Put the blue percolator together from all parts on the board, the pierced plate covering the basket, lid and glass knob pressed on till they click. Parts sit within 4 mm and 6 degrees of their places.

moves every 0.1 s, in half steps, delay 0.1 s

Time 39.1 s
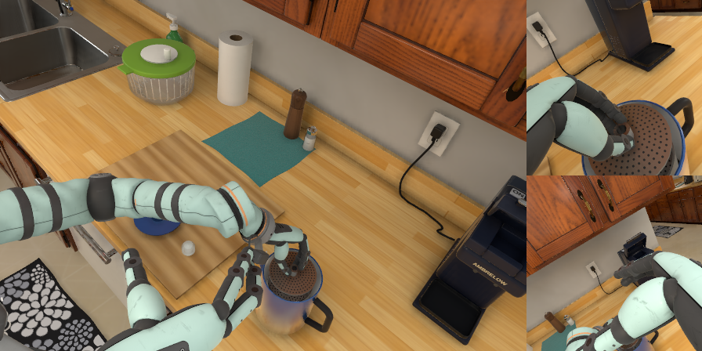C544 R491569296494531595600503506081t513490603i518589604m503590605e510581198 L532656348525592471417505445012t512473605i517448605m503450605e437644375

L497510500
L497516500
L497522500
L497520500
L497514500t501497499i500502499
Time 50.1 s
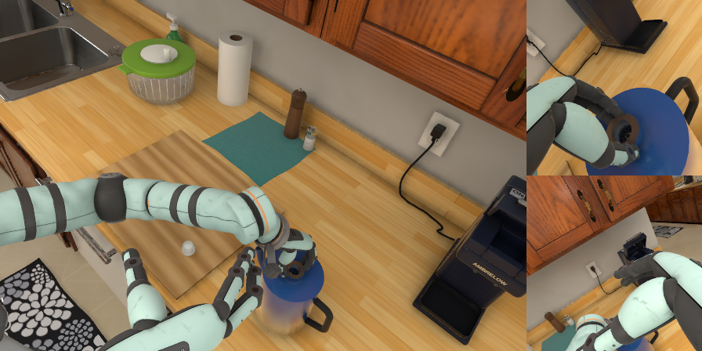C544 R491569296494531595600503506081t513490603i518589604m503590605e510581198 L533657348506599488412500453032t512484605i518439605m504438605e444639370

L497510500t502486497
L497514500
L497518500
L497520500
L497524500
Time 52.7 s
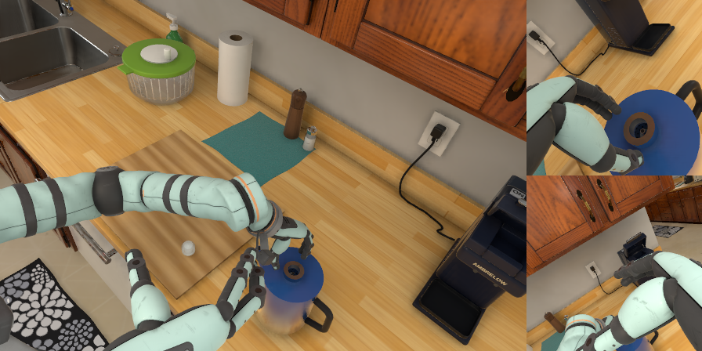C544 R492569296493531595600503506081t513490603i518589604m503590605e510581198 L527651351510598485414501449047t513490604i518433605m503428606e442637373

L403506547486482489500
L401512549487484490500m500503500
L404516549487484490500
L405518547486482489500
L405522547486482489500e388538525
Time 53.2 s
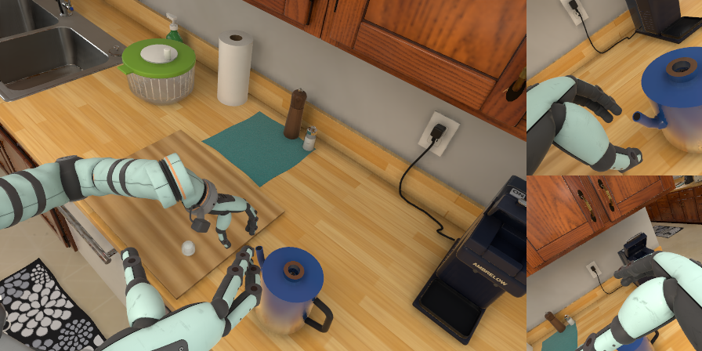C544 R491569296493531595600503506081t513490603i518589604m503590605e510581198 L502653364524594476423504436043t513488604i518433605m503432605e418647388

L407530546486482489500e384540512
L410540543486480489500e381540501
L421554537486480489500e385546485
L434568530486480489500
L455572520489484492500
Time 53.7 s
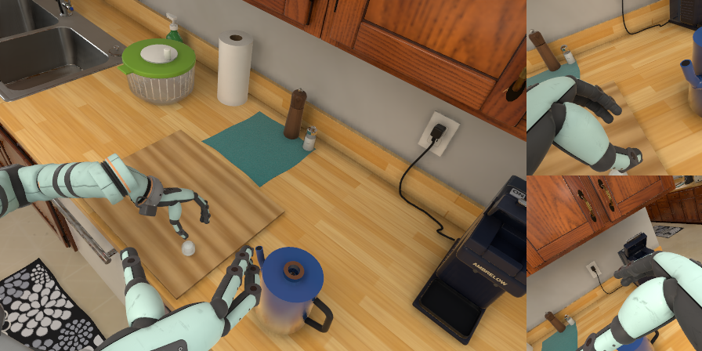C544 R491569296493531595600503506081t513490603i518589604m503590605e510581198 L480664375540587470436502423043t513488604i518433605m503433605e386658390

L472566511490488493500
L482550507494490494500
L487534504496492496500
L493516501
hold
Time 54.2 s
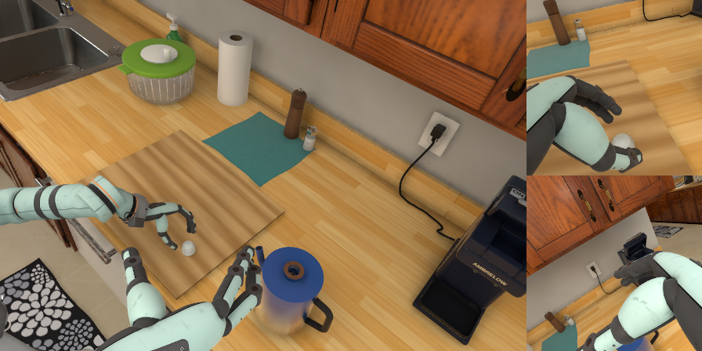C544 R491569296494531595600503506081t513490603i518589604m503590605e510581198 L474679378548582468444500417043t513488604i518433605m503433605e370668381

L499498499
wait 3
L500496497
L501496496
hold
hold
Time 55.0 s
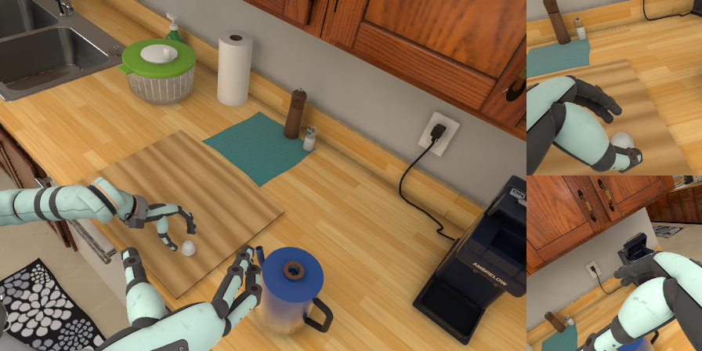C544 R491569296494531595600503506081t513490603i518589604m503590605e510581198 L474679377548582468444500417043t513488604i518433605m503433605e370669380

L499500499
L504514507504500507500
L509528514509500511500
L509534514507500510500
L504536510504500507500t500497500i500503500m500502500
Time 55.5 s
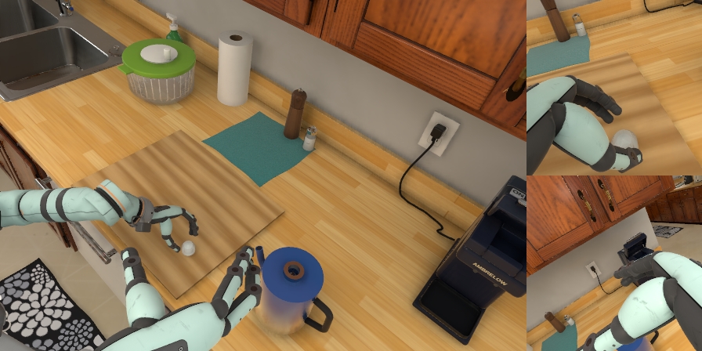C544 R491569296494531595600503506081t513490603i518589604m503590605e510581198 L476684380543585471444500417043t513488604i518433605m503433605e372669381

L500532503t500495500i500505500m500505500
L499526499
L499514499t500496500i500505500m500504500
Lt500496500i500504500m500504500
Li500504500m500504500
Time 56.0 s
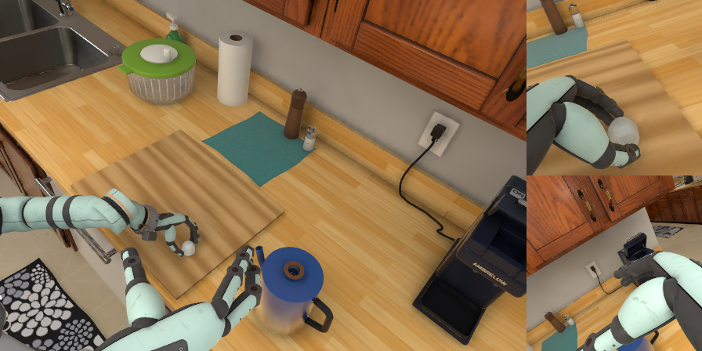C544 R491569296494531595600503506081t513490603i518589604m503590605e510581198 L476691381541587472444500417032t513483604i518439605m503438605e372671379

Lt500496500i500504500m500504500
Lt500501500i500499500m500504500
Li500499500m500504500
L499492499t500496500i500503500m501500500
L501470496500502500500t501490498i499506499m500500499
L508444494t501492498i500505499
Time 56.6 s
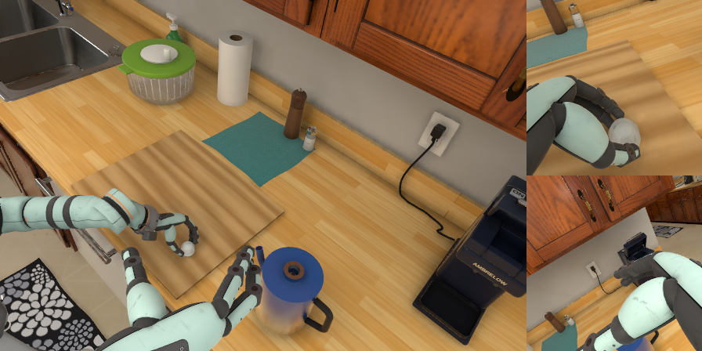C544 R491569296494531595600503506081t513490603i518589604m503590605e510581198 L476691381541587472444500417029t513483605i518441605m503443605e372671379

L525422486501506499500t500493499m500502499
L542412474500512500500i500505499
L552412467500514500500t500493499
L556412466500514500500t501491498i499506498
L561414464500514500500t501490498m500503500
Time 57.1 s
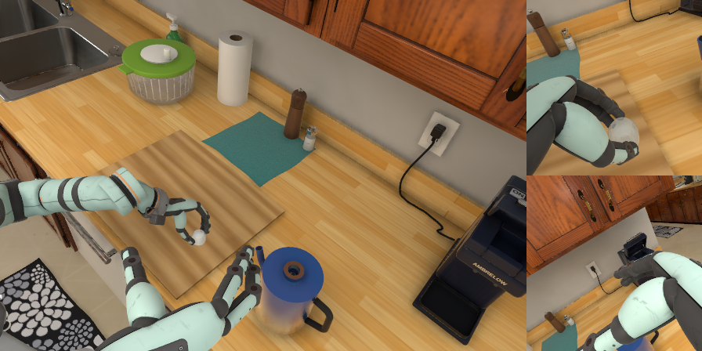C544 R491569296494531595600503506081t513490603i518589604m503590605e510581198 L485671376539587469438500421027t512481604i518442605m503442605e386664386

L562418463500516500500i499507499
L565424460499516499500t501490498m500504499
L570428457500516497500i500508499
L576440454500516497500
L582454451500516500500
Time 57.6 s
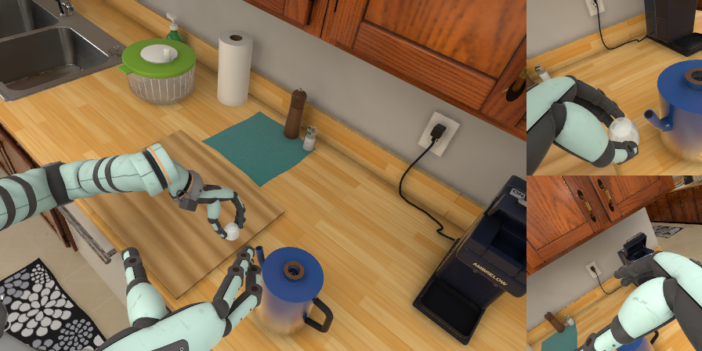C544 R491569296494531595600503506081t513490603i518589604m503590605e510581198 L503650366534587464427500431026t512481604i518442606m503442605e411652388

L585474449500516500500
L586492447500514497500
L578504453500512497500e565498449
L563510461500510497500
L541520476
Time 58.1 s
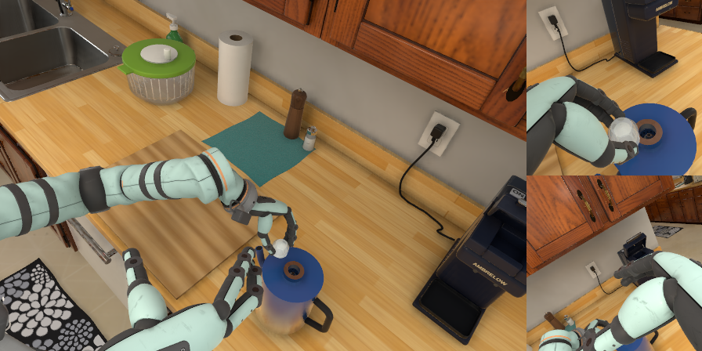C544 R492569296494531595600503506081t513490603i518589604m503590605e510581198 L526645352528587459418499442026t512481604i518442606m503442605e433645378

L517526489500502497500
L503518497
hold
L497498503500500500500
hold
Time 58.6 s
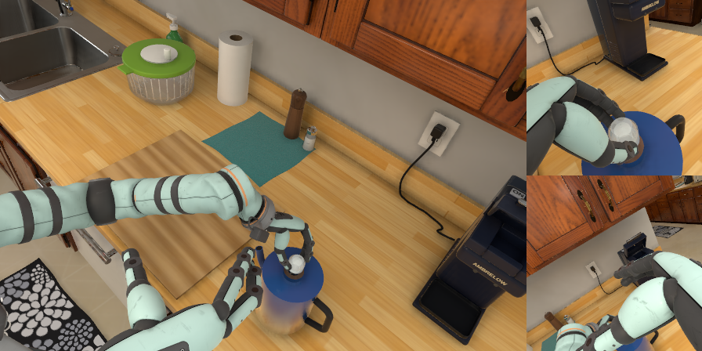C544 R491569296494531595600503506081t513490603i518589604m503590605e510581198 L532650349528587458417500445026t512481604i518442606m503442605e437646374

hold
hold
hold
L494496500
L494496503
hold
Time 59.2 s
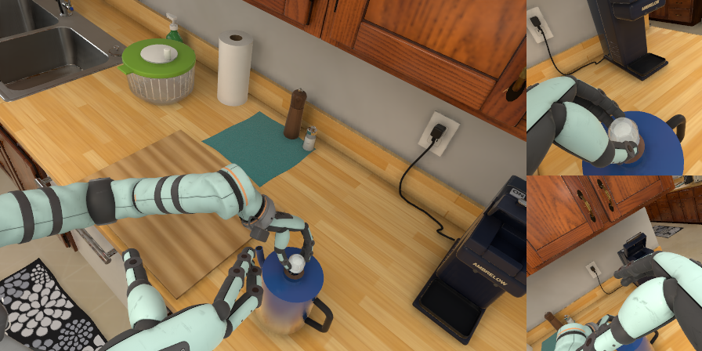C544 R492569296494531595600503506081t513490603i518589604m503590605e510581198 L532650349528587458417500445026t512481604i518442606m503442605e437646374

L497498500
hold
hold
L499498499499500499500
L499502499499500496500
L499504499
